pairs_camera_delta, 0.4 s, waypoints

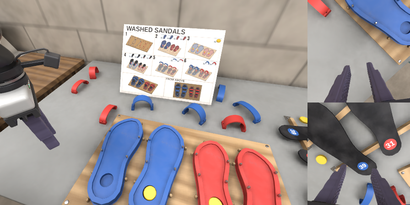R 511 68 447, -19 48 86, -87 32 -37, 54. L -267 90 382, 1 75 66, 61 52 -60, 35. Base. Camera 435, 0 -75 -66

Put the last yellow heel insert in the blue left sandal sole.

R: position x=+47 y=-25 z=+38 rotation rx=+5.5 ry=+23.5 rz=+21.9 | L: position x=+0 y=+0 z=+0 | base forward=+0 left=+0 turn_left=+0.0
